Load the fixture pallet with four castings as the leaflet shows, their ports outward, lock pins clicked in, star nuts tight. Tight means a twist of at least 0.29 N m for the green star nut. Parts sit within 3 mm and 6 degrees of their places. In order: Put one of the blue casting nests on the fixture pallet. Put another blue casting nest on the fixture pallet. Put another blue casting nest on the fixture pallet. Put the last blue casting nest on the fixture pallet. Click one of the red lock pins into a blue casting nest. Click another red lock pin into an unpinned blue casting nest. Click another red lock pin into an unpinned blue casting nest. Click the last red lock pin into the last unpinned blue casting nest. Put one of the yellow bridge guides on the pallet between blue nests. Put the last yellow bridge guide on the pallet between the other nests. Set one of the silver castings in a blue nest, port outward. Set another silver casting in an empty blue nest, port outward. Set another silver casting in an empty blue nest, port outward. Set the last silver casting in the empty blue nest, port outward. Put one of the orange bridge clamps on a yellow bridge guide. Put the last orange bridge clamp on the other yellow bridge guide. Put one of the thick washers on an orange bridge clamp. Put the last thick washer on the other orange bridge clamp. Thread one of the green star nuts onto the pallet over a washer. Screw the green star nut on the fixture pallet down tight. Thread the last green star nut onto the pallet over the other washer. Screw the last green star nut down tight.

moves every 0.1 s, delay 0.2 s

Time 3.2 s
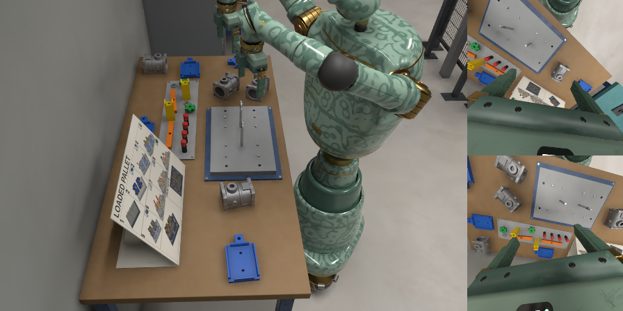C546 R491684568500600499545499411110e522635634 L509682500500600500545500411110e558632447

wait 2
R501500499
R501501497499499499500
R502502496498498499500e496505500 L501500500
R502503494498498499500e494508500
R503504493498498498500e493508499
R503505492497498497500e492510499
R503505491496498497500e492513501
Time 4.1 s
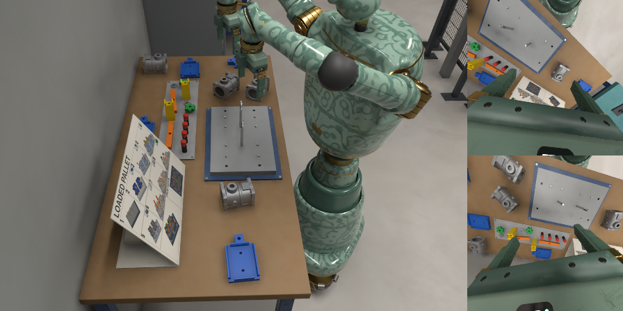C546 R492685567502600497547497412110e520636634 L509682500500600500545500411110e558632447

R504506490495497497500e491515501
R504506490494497496500e491516501
R504506490494498496500e492518502
R505506491493498496500e493520502
R505506492493499495500e494522504
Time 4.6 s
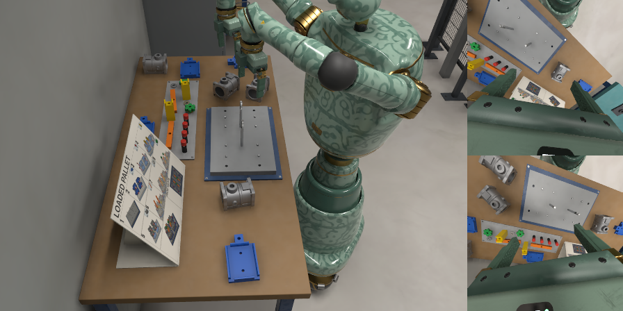C546 R493688562508599490550487414110e516643633 L509682500500600500545500411110e558632447

R504506493492500495500e495522504
R503506495492500495500e497522505
R503505498492501496500e500523507
R502504500492503496500e502524508
R501504503493504496500e505521510
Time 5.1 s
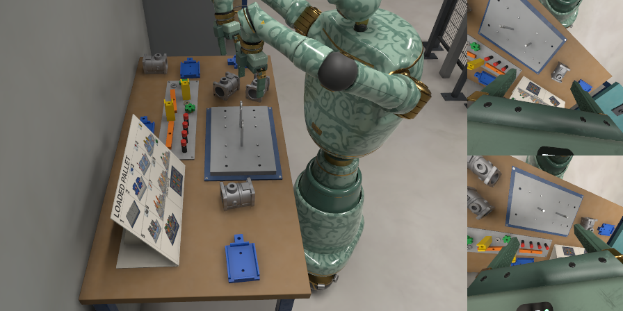C546 R495692558517595476550470418110e513657636 L509682500500600500545500411110e558632447

R500504506493504496500e507519511
R499503508494505496500e510518511 Le500500500
R497503511495507497500e512516512 Le500500500
R496503514496508498500e516512513
R496502517497508499500e517509514 Le499501500
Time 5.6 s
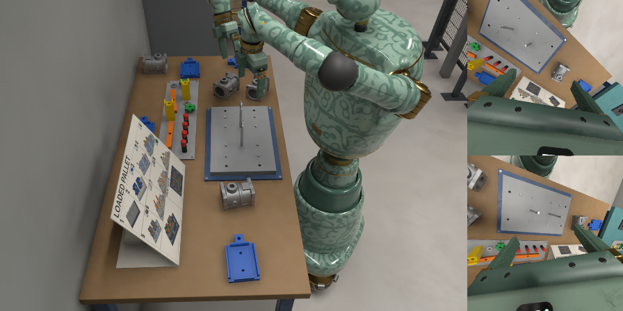C546 R495694561521590462540457419110e517667642 L509682500500600500545500411110e558633447

R496500519498508500500e518505513
R496499520500508500500
R497498521501508501500
R497497521503508502500e516496509
R497496520504507502500e517486508 Le501498500
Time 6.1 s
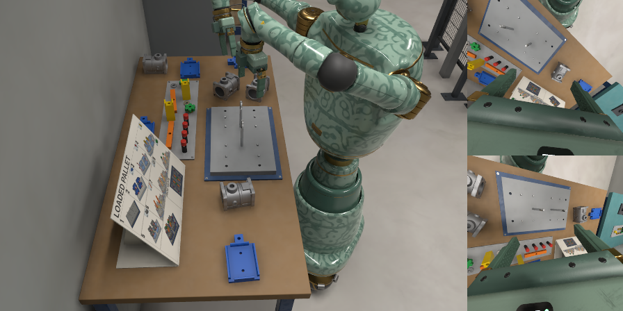C546 R493695571516588456527453416110e527670649 L509682500500600500545500411110e558633447

R497494519505506502500e516481506
R497493520507505503500e515477505
R497490518509504504500e513473503 L500499500
R498489513509502504500e508472499
R499489508508501503500e504476497
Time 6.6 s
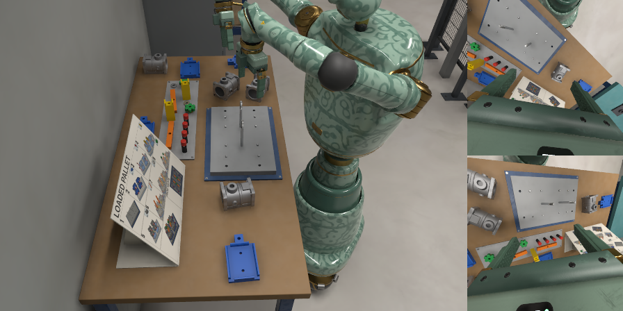C546 R491693580508592461519460410110e533664652 L509682500500600500545500411110e558633447

R499490504508500503500e501477495
R499491501508498503500e499477493
R499492497508497503500e497477491
R499492494507496503500e494479489
R499493492507496502500e492482489
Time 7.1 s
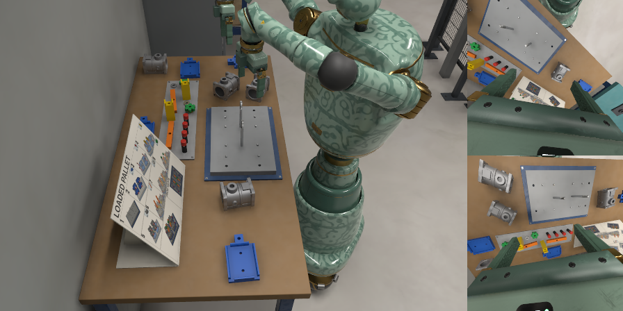C546 R490687584502598478521478405110e535647649 L509682500500600500545500411110e558633447

R500495490506495502500e491484488
R501496489505494501500e490486487
R501497488505494501500e490488488
R501498487504495501500e489491488
R502499487503495501500e490493489
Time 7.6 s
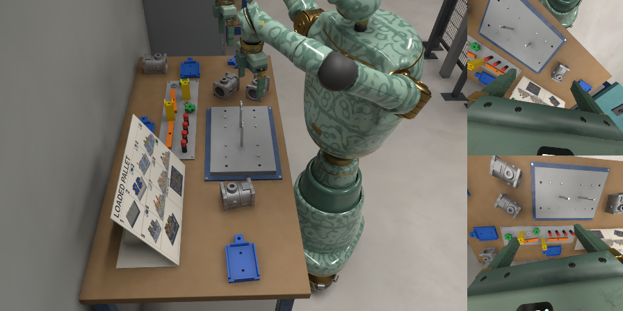C546 R490684578500600491531491405110e530638642 L509682500500600500545500411110e558633447

R502499488503495500500e490494490
R502500489503495500500e491495491
R502500490502495500500e492497492
R502500492501496500500e494499494
R502500494e495499495
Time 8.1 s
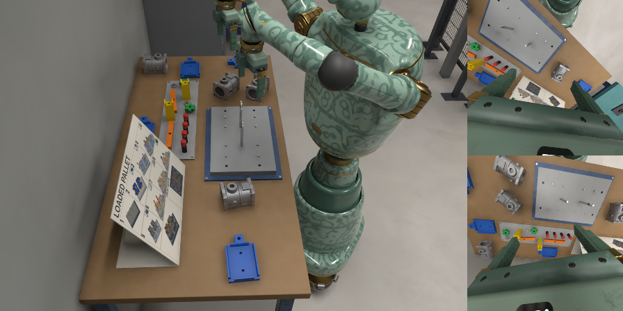C546 R491684571500600498540498408110e525635636 L509682500500600500545500411110e558633447

R501500495500498500500e496499496
R501500497
hold
R501500500500500500500
hold
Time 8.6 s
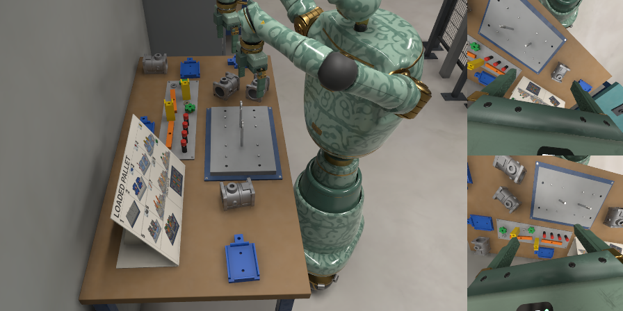C546 R491684569500600499544499410110e523634634 L509682500500600500545500411110e558633447

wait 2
R500503500e502498498 L500503500e501500500
R500509500e504499497 L500509500e501504500
R500515499e505504496 L500516500e500510500
R499521499e503511496 L499522499e498515498
R499526500500500499500e501515497 L499526499e497518497
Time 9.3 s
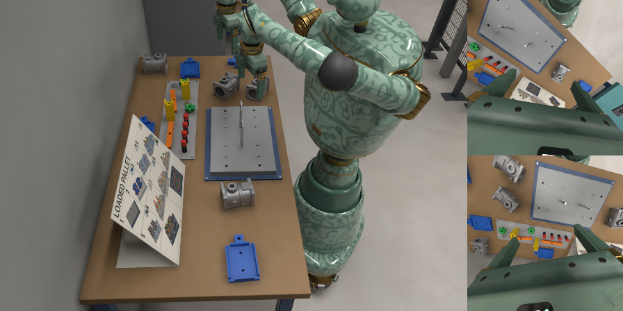C546 R491686569500600499544499410110e524634634 L509684500500600500545500411110e558633447

R500525500e500516498 L500524500e497518497
R501521500e500517499 L501522500e497517497
R501517500e500517499 L501518500e497515498
R501518500e500517499 L500518500501500499500e497516498
R500520500e499518499 L500519500e496517497
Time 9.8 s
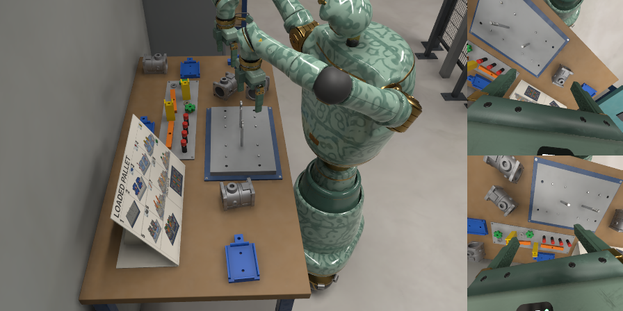C546 R491700568501600499544499410110e525644633 L509698500500600499545500411110e557644445

R500518500e499518499 L500518500500500500500e497516497
R501517500e499519500 L501517500e497515498
R501518500e499519500 L501518500e497516497
R501519500e499519500 L501519500e496516497
R501517500e500518500 L501517500e497515498
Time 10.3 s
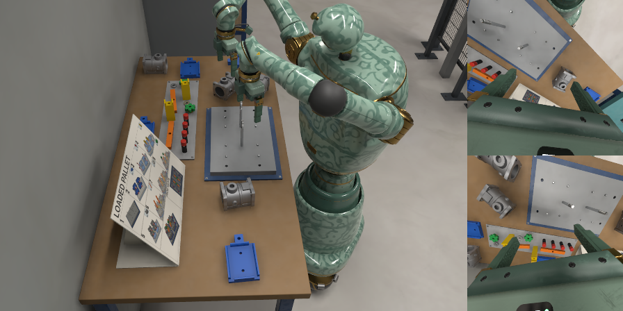C546 R491711568501600499544499410110e524654633 L509709500501600500545500411110e555653444

R501517500e501518500 L501516501e497514498
R502514501e502518500 L502514501e498513499
R502508501e503514500 L502509501e500509500
R502502500500500501500e504505500 L502502500499500501500
hold
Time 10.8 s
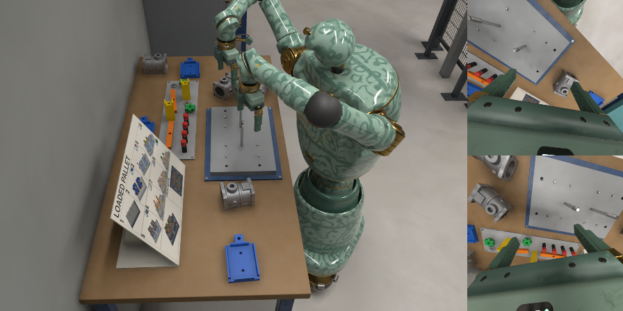C546 R491719568501600499544499410110e525662633 L509717500501600500545500411110e554659443

R501500501 L501499501500500500500
L500501500
hold
B500500499
B501500494
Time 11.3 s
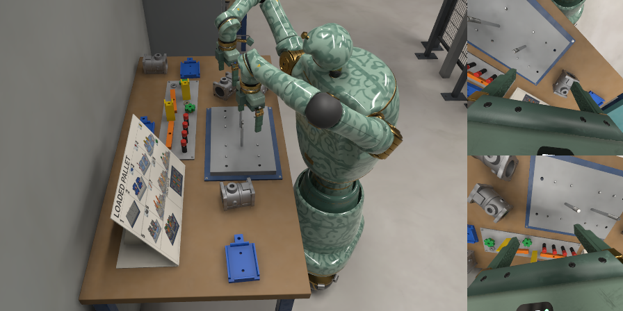C546 R491720569500600499544499410110e526663633 L509718500500600499545499411110e554659443

B501499486
B502498476
B503498467
B503498458
B504498451
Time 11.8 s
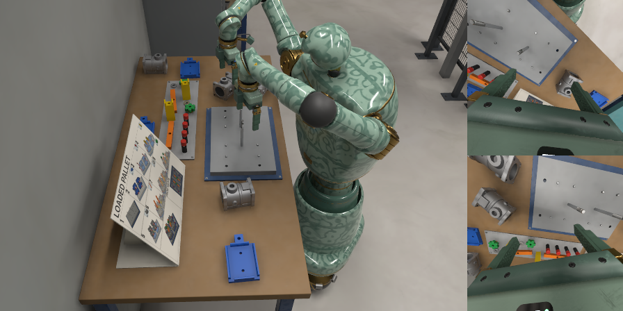C546 R492720575500600499539499408110e532663639 L507718505500600500540500408110e547660447

B505497444
B505496437
B505496431
B505496426
B506496423
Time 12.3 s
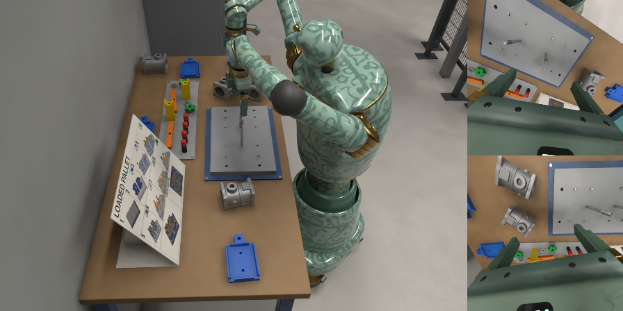C546 R500720598499600499519499402110e554663653 L500718527500600500520500402110e526660463

B506495421
B506495419
B507495419
R501499499 B507495419
B506496421
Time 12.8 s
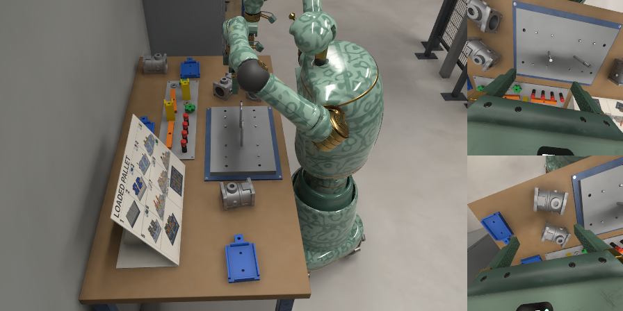C546 R518720625499600499492499400110e580663663 L499718557500600499493499400110e508660485

L501500500 B505496425
B505496429
B506496433
B505497439
B504497446
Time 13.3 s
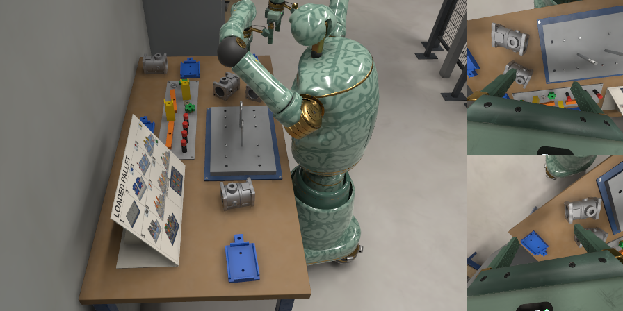C546 R547720650499600499461499408110e621663666 L507718591500600499462499407110e493660523

B504497454
B503498461
B502498470
B502499479
B501500488
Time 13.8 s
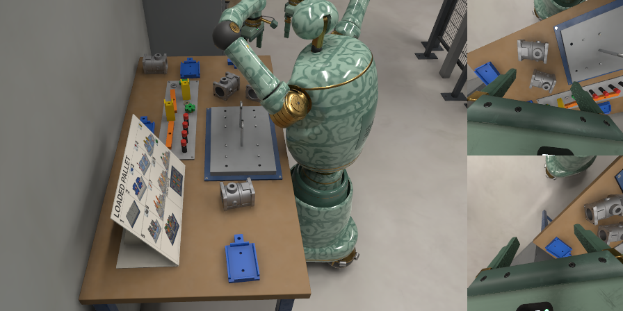C546 R565720659499600500446499416110e638663663 L516718607500600499447499415110e491660540

hold
hold
hold
hold
R495503501500506500500 L491502495500502500500
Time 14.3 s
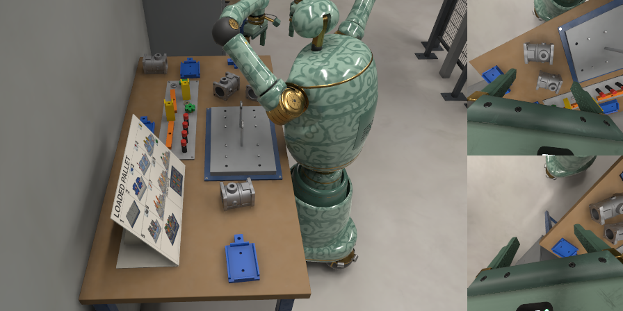C546 R570720660499600500443499418110e643663661 L518718611500600500444499417110e490660544

R489506503500514500500 L480505489500504500500
R480510506500524500500 L464510480500508500500
R473515508500532500500 L451513474500511500500
R469517509500535500500 L445514470500512500500
R469517510500536500500 L444515469500512500500
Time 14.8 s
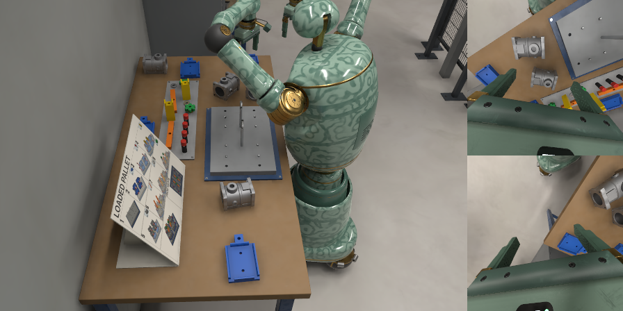C546 R563724662499600500423499436110e637661663 L507721605500600500436500423110e484663539

R470517510500537500500 L444515469500513500500
R470517510500538501500 L443515470500513501500
R469517511500537501500e467506510 L443515470499513501500
R469518511500537501500e468512513 L443515469499513501500
R469518511500537501500e468516513 L443515469500512501500
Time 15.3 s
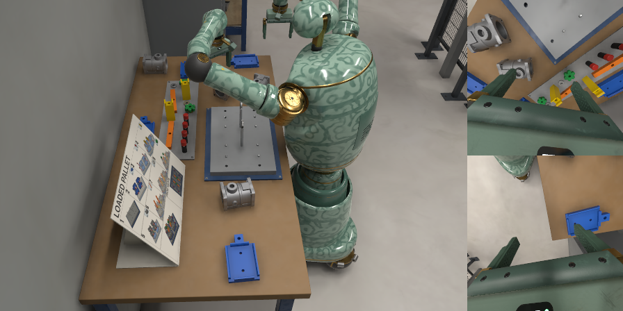C546 R544734668500600500400500507110e614658667 L473730587500600500418500442110e467679515

R469517510500537501500e470521514 L443514469500512501500
R469517510501537500500e471521512 L442515469500513500500
R469517511501537500500e470522510 L443515470500513500500
R469517510501537501500e472524509 L443515469500512501500
R469517511501537501500e473526508 L443514470500512501500
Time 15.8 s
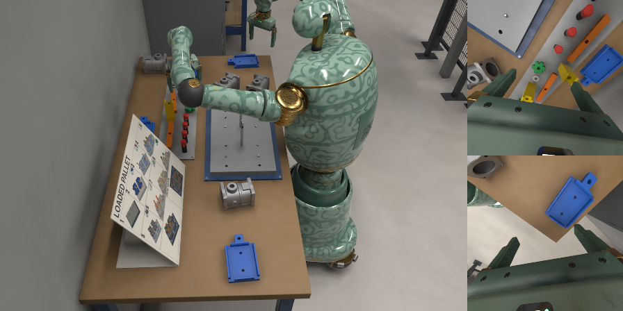C546 R529743673501600500423501564110e600666673 L445738572501600500408501461110e463690503

R470517511501537501500e472523504 L443514470500513501500
R471517510501535501500 L444515470500513502500
R478512507500526501500 L446517471500512502500
R486506505500517501500 L451518475500510501500
R494503503501509501500 L469519484500507501500
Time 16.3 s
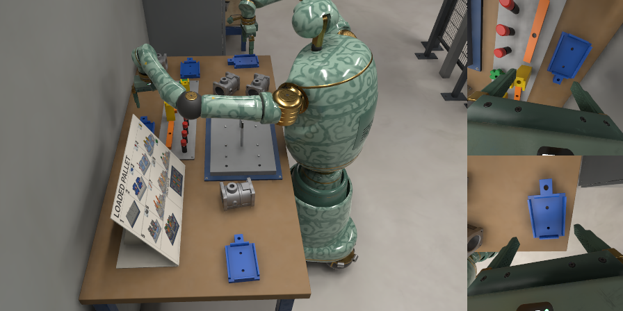C546 R512752678501600500479500598110e583678675 L414747555501600500401501484110e462701500

R498502501501504501500 L486518493
R500500500 L495511498500501502500
L498505500
hold
hold
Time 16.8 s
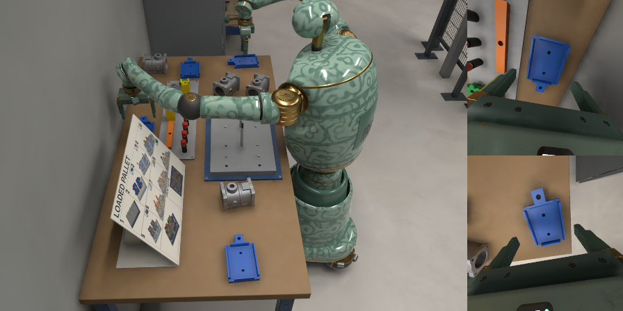C546 R509754679500600500492500600110e579680674 L403755549500600500400500493110e461707507

hold
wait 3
R501498500 L501498500
hold
hold
hold
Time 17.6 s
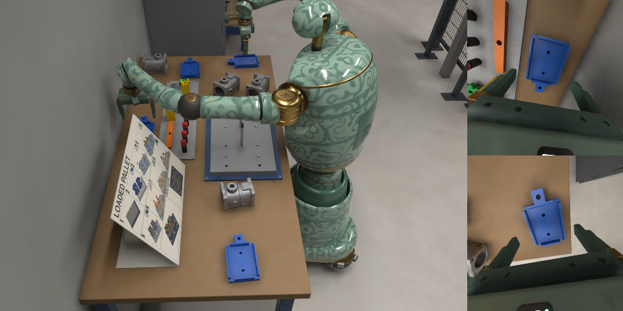C546 R510754680500600500492500600110e580679674 L402755549500600500400500493110e461707507

R501500500500508500500
R501500500500518500500
R500499499500527500500
R500499499500534500500
R500499500500537500500e501502501
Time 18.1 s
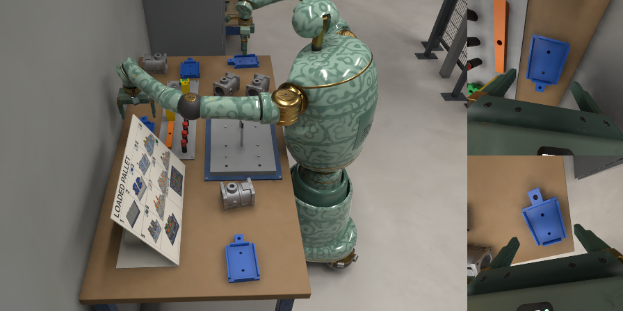C546 R510754680500600500505500600110e580679674 L402755549500600500400500493110e461707507

R500499500500537500500
R500500500500537500500
R500499500500537500500
R500499500500537500500
R501499499501537500500e499502501
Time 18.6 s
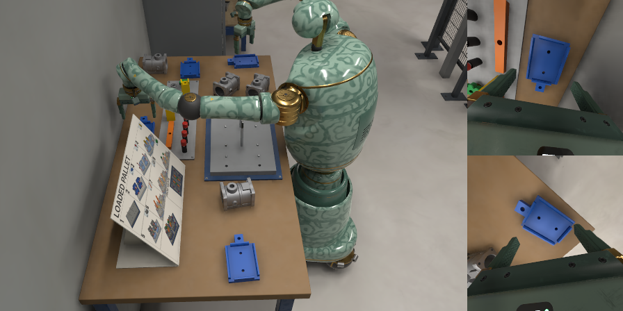C546 R509754680500600500572500570110e579679674 L402755549500600500400500493110e461707507

R501499499501537500500
R500500500500537500500
R500499500500537500500
R500499500500537500500e500502501
R500499500500537500500
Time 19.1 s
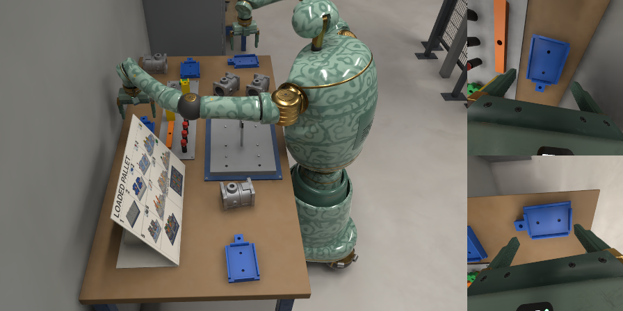C546 R509754680500600500599500514110e579679674 L403755549500600500400500493110e461707507

R500500500500537500500
R500499499501537500500e500500500
R501499499501537500500
R501499500500537500500
R500500500500537500500e499503501
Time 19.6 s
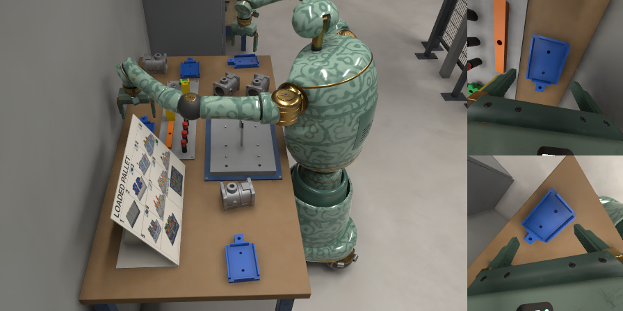C546 R509754680500600500584500446110e579679674 L402755549500600500400500493110e461707507

R500499500500537500500
R500499500500536501500
R500499499500528501500
R501500499500519500500
R501499500500511500500
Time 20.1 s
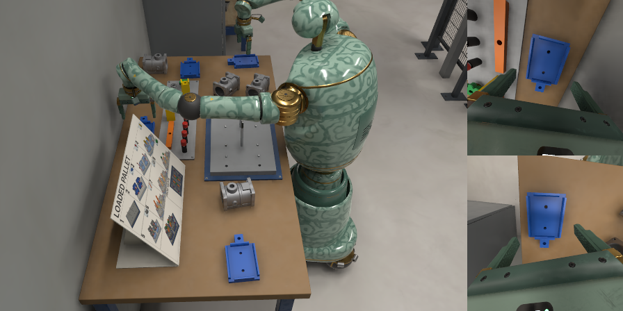C546 R509753680500600500530500404110e579680674 L402755549500600500400500493110e461707507

R500499500500505500500
R500499499500502500500
hold
hold
R501500500
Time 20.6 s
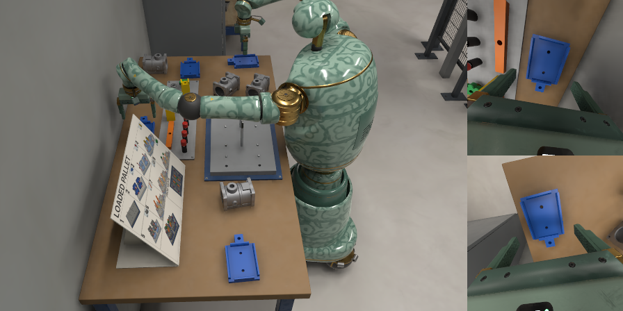C546 R509753680500600500510500400110e579679674 L403755549500600500400500493110e461707507

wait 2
R509495503500502500500e509500504 L506491498
R519491508500504500500e520498507 L513481495
R534484514500507500500 L522466491
R547479520500510500500 L529456488
R553476523500511500500 L534449486
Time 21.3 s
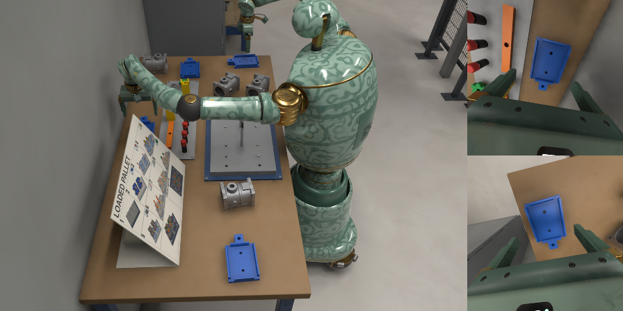C546 R514751682500600500506500400110e583679675 L406750548499600500400499493110e461705503

R555476523500511499500 L535447485
R555476524500512499500e552498501 L534449486
R554476524500512499500e551502499 L532452487
R554476523500512499500e548504496 L525462490
R551478521500511499500 L516475493
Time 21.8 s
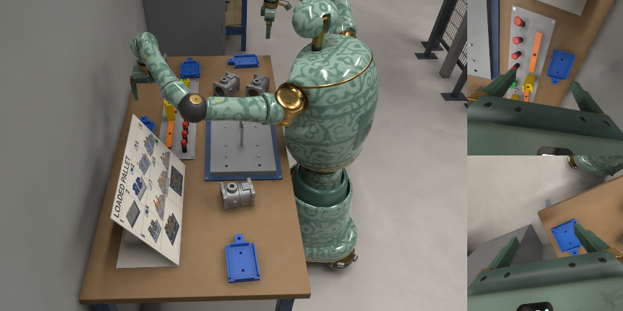C546 R543738695499600500484500401110e610675678 L423723541499600500400499493110e465693487

R538484517500508499500 L508489496e505489496
R524489511500505498500
R513494505
R505497502 L500499500
hold
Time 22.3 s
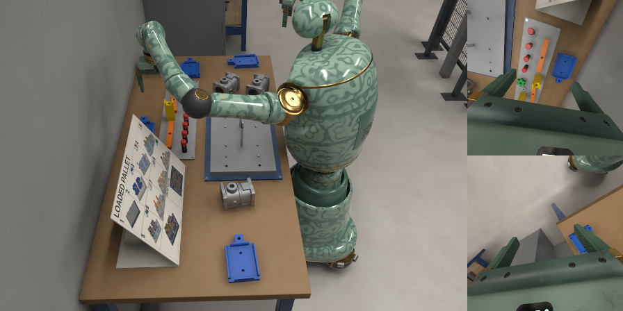C546 R563730704500600500470500405110e630677675 L429714538500600500400500493110e469685483

hold
hold
B499499508
B496498523
B493497538
B491496551
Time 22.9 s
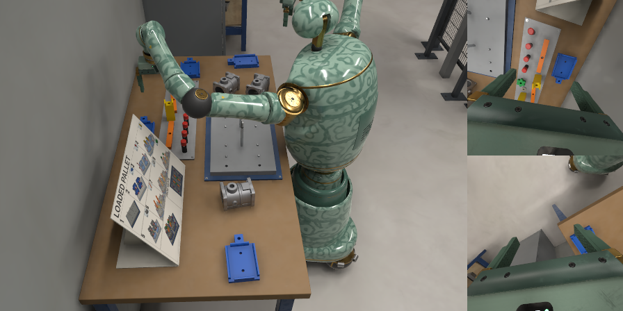C546 R562730704501600500470500404110e629677676 L430714537500600500400500492110e470685482

B489495561
B488495567
B488494569
B489494566
B490495559
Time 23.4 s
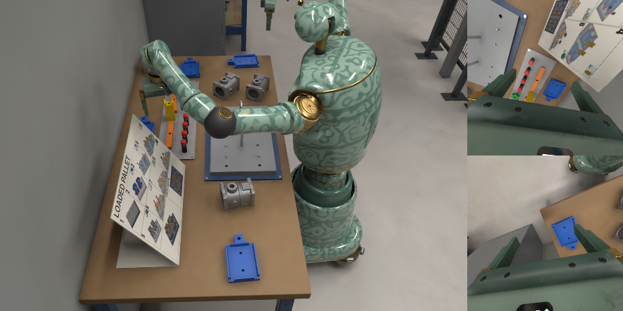C546 R533729692501600500493500400110e602677679 L441714499500600500405500470110e496685452

B492496549
B494497536
B496499520
hold
hold
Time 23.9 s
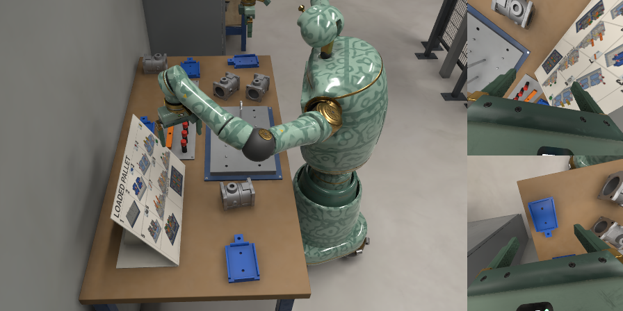C546 R513729678501600500510500401110e585677678 L456714472500600500411500454110e514685437

R500500500
hold
hold
R500510501
R498523503
